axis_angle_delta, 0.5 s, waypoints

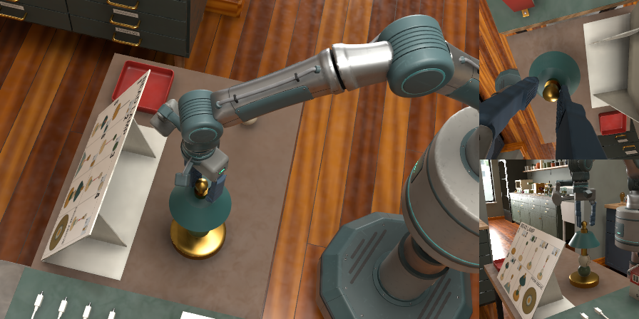R 528 477 1031, -1 0 -100, 100 -9 -1, 37. Base. Camera 187 976 2241, 22 -43 -88, -81 -58 8

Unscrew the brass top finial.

position: -0.2 -0.1 0.0; rotation: -0.05 0.00 -1.00 9.5; gripper: 2.1
base: 0.0 0.0 0.0
